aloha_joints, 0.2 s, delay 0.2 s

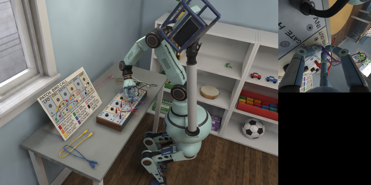R joints 23 18 118 33 73 -158, 290 -2 822, -31 63 -71, -25 66 70, 11, tips 0 -18 147, 11 4 147, -11 4 147. Torso joints 122. Base. Camera 155 1247 1787, 6 -81 -58, -99 -12 7
[0.396, 0.322, 2.068, 0.581, 1.276, -2.759, 0.08, 0.000, -0.018, 0.147, 0.011, 0.004, 0.147, -0.011, 0.004, 0.147, 0.122, 0.000, 0.000, 0.000]

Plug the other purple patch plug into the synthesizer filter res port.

[0.287, 0.130, 2.197, 0.478, 1.002, -2.600, 0.13, 0.000, -0.022, 0.147, 0.015, 0.006, 0.147, -0.015, 0.006, 0.147, 0.122, 0.000, 0.000, 0.000]
